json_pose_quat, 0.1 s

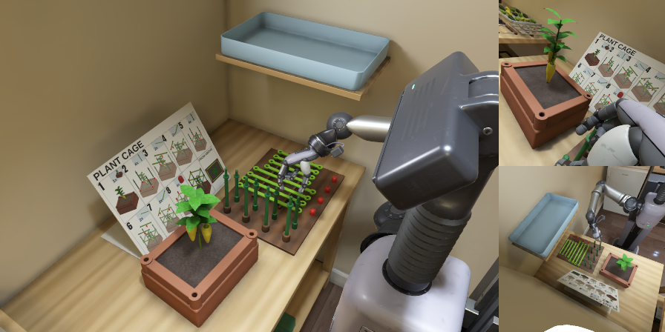R 355 -276 979, -15 44 -88, 95 32 0, 22, tips 13 15 104, 13 64 105, 5 37 62, -9 34 56. Base. Camera 87 392 1657, 39 -65 -65, -85 -52 1
{"arm": {"position": [0.355, -0.276, 0.979], "rotation": [0.196, -0.565, -0.789, -0.141], "gripper": 0.022, "thumb": [0.013, 0.015, 0.104], "index": [0.013, 0.064, 0.105], "middle": [0.005, 0.037, 0.062], "ring": [-0.009, 0.034, 0.056]}, "base": [0.000, 0.000, 0.000]}

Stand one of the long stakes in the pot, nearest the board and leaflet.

{"arm": {"position": [0.355, -0.276, 0.930], "gripper": 0.015, "thumb": [0.013, 0.021, 0.104], "index": [0.013, 0.060, 0.105]}}
